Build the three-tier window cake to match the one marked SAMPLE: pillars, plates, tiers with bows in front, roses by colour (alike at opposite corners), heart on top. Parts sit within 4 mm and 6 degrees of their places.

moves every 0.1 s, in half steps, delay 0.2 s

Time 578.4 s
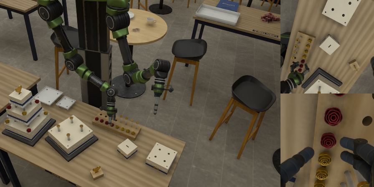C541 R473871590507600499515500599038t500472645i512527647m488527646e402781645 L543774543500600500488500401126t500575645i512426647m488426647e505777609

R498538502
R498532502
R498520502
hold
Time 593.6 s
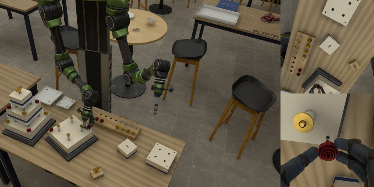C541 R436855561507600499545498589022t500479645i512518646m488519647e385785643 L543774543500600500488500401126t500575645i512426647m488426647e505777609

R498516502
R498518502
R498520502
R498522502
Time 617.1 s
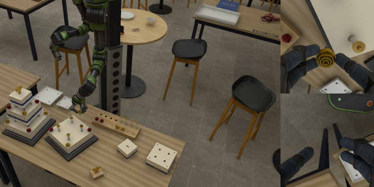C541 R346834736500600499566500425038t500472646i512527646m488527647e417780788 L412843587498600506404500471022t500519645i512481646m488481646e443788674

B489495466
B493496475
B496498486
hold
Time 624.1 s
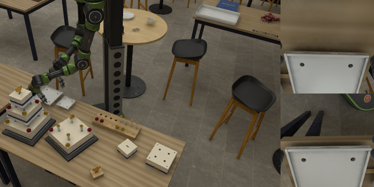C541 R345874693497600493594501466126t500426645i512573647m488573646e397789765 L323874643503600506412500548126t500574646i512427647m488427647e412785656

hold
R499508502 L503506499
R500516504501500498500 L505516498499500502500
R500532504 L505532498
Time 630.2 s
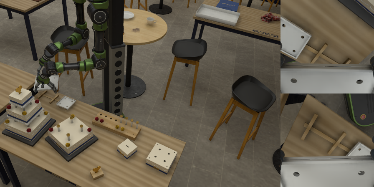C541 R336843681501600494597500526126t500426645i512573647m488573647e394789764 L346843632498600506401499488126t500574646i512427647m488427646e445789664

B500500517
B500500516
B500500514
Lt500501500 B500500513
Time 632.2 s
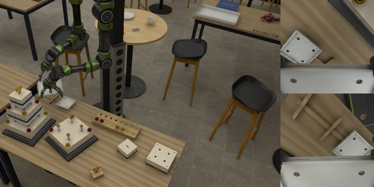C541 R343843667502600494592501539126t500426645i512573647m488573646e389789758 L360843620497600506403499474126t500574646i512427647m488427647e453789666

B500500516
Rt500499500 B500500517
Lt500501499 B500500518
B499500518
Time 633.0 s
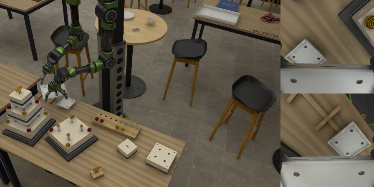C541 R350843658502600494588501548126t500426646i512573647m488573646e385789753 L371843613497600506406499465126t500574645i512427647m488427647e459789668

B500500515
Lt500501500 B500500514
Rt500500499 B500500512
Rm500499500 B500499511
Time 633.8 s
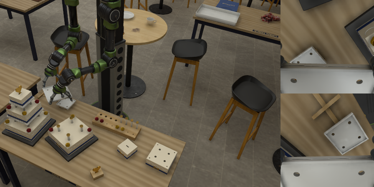C541 R354843652503600495584500555126t500426645i512573647m488573647e383789750 L379843609496600505409499458126t500575646i512427647m488427647e462789670

B500500504
Rm500499499 B500500514
B500499530
B500499547
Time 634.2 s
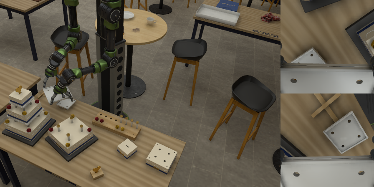C541 R356843651503600495583500556126t500426645i512573647m488573647e383789749 L381843608496600505410499456126t500574646i512427647m488427647e464789671

B499500559
Rt500500501m500500501 B499500566
L499498506t500501500m500501500 B500500566
B500500561
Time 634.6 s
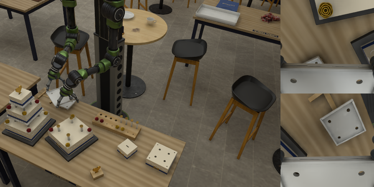C541 R367843640504600495574500567126t500426645i512573647m488573646e379789740 L398843601496600505417499444126t500574646i512427647m488427647e472789676

B500500549
Lt500500499 B499499534
Rt500500499 B500500516
hold
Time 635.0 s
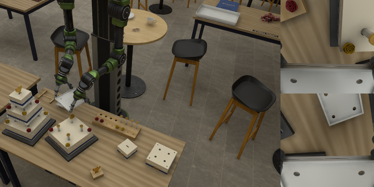C541 R381843630504600496562501579126t500426646i512573647m488573647e378789731 L419843597495600504428499431126t500574646i512427647m488427647e478789682

hold
hold
hold
Rt500499500 Lt500501500
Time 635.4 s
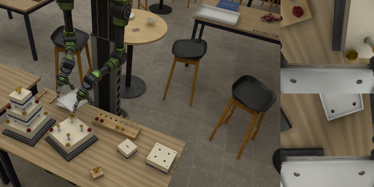C541 R383843629505600496561501580126t500426645i512573647m488573647e378789731 L421843597495600504429499430126t500574645i512427647m488427646e478789682

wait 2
R505496487 L496498495
R506496475 L497498484
R507494453 L497498464
R510494434 L499498445501500502500
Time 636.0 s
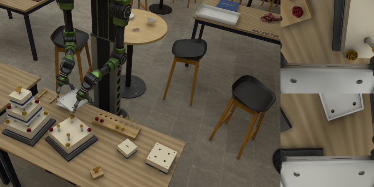C541 R383843629505600496561501579126t500426646i512573647m488573647e378789730 L421843596495600504429499430126t500574645i512427647m488427646e478789681

R510494412 L499498421
R511494394 L500498403
R511494379 L500498390501500502500
R510494372498498501500 L500498384m500500501
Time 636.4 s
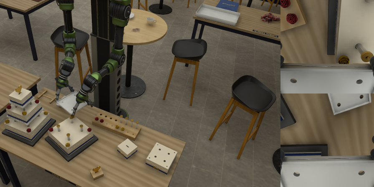C541 R383843619505600496561500580126t500426646i512573647m488573647e379789719 L421843586495600504429499430126t500574645i512427647m488427646e474788672

R511492370 L501498381t500501500
R511494370 L501498381
R512496372 L500502384m500501500
R510500377 L500504388499500503500
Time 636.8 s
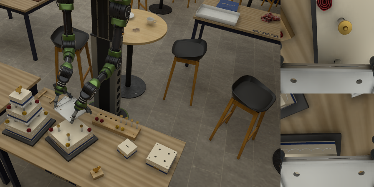C541 R384843600504600497560500580126t500426646i512573647m488573647e382785700 L422843567495600504429499430126t500574646i512427647m488426647e468785656

R508504391497500499500 L497510401
R508510411 L494516419
R506516440t500500499 L492522449
R507520466497500499500 L494524476
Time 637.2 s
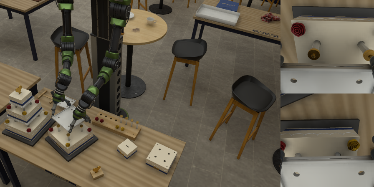C541 R384844582504600497560500580126t500426646i512573647m488573647e383777682 L422845549494600504429499430126t500574646i512427647m488427647e465778639

R507514486 L494518496t500501499
L494508505501500502500
Lm500501500
Rt500500501
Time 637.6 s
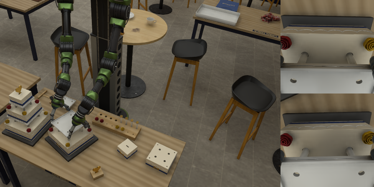C541 R385847576503600497561500580126t500426645i512573647m488573647e384774677 L422849544494600504429498430126t500574646i512427647m488427647e464775635

R505496496
hold
L493498508
hold
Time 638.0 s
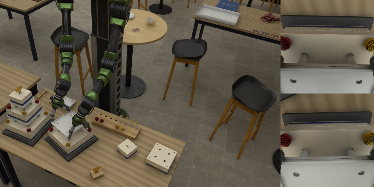C541 R385848576503600497561501580126t500426645i512573647m488573647e384774677 L422849544494600504429498430126t500574645i512427647m488427646e464775635

Lt500502500
R505496498 L493498508
R506498493499500498500 L493502503502500499500
R506502493 L493504503t500501499
R506504493 L493508503
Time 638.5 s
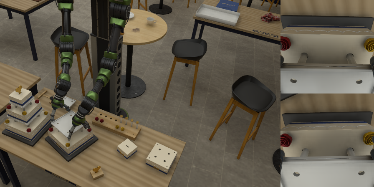C541 R384848576503600497561501580126t500426646i512573647m488573647e384773676 L422849544494600504429498430126t500574646i512427647m488427646e464775634

R506506495 L494510505
R505508496 L493512508
R505508498 L493512508
R505508498 L493512508
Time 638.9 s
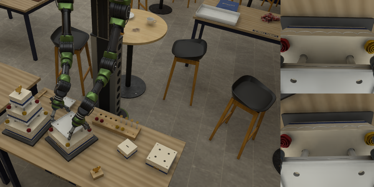C541 R385850576504600497561500579126t500426646i512573647m488573647e384773675 L422851543494600505429499430126t500574645i512427647m488427646e463774633

R505506498 L493508508
Lm500501501
hold
hold
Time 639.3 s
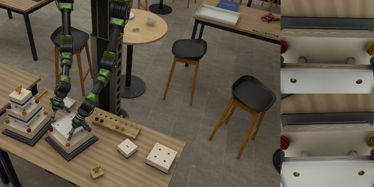C541 R384852576504600497561500579126t500426646i512573647m488573647e384772675 L422853543494600505429499430126t500574645i512427647m488427646e463773633

L494500507
R504496498 L498500505
R501496502 L501500502m500502500
R496496506 L504500498
R492496510t500500499 L507500497
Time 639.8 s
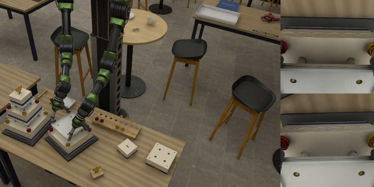C541 R384852576504600497561500579126t500426646i512573647m488573647e384772675 L422853543494600505429499430126t500574645i512427647m488427647e463773632

R488498512499500498500 L510498493t500501500
R486498513 L512498492t500500501
R490498511 L508496494t500499501m500499500
Rt500500501
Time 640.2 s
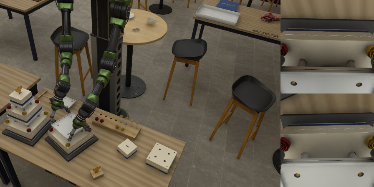C541 R383851577504600496561500580126t500426645i512573647m488573647e383774677 L424853542494600505429499430126t500576645i512427647m488428647e463772631

Lt500499500m500499500
L501498502
hold
hold
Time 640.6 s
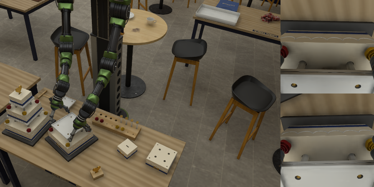C541 R382851577505600496561500579126t500426646i512573647m488573647e383774678 L424853541494600505429499430126t500574646i512427647m488427647e463772630

L499482503
L500468504
R499498503 L500456504
L500454504
L501464502
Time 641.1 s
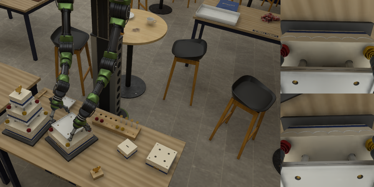C541 R382851577505600496561500579126t500426646i512573647m488573647e383774678 L424850541494600505429499430126t500574646i512427647m488427647e464773632

hold
hold
L499496503
hold
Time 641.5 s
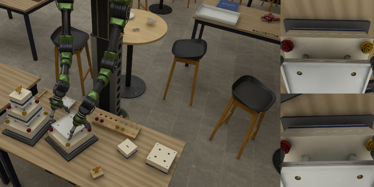C541 R382851577505600496561500579126t500426646i512573647m488573647e383774677 L425845541494600505429499430126t500574646i512427647m488427647e464774633

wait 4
L497498503
hold
hold
L500496504
hold
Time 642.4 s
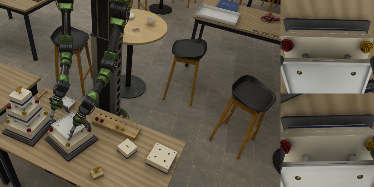C541 R382851577505600496561500579126t500426646i512573647m488573647e383774677 L424845541494600505429499430126t500574646i512427647m488427647e464774633

hold
R499484503
R499470503
R499456503
R499454503 L499498503
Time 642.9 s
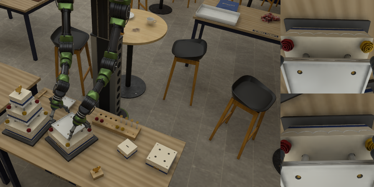C541 R382850577505600496561500580126t500426646i512573647m488573647e383774678 L424845541494600505429499430126t500574646i512427647m488427647e464774633

R499464503
hold
hold
hold
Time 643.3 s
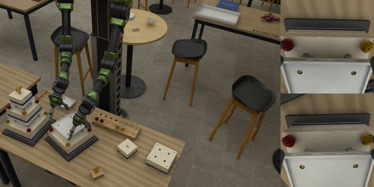C541 R382844577505600496561500579126t500426646i512573647m488573647e383775679 L424845541494600505429499430126t500574646i512427647m488427647e464774633

hold
R506496508499504498500t500504500i500495500m500495500 L504496505498508501500t500495500i500505500m500505500
R512494517498508496500 L511494506497518503500
R527492530498518490500t500504500i500496500m500496500 L525492511495534509500t500496500i500504500m500504500
R539492542498526486500t500504500i500496500m500496500 L535490515494550511500t500496500i500504500m500504500
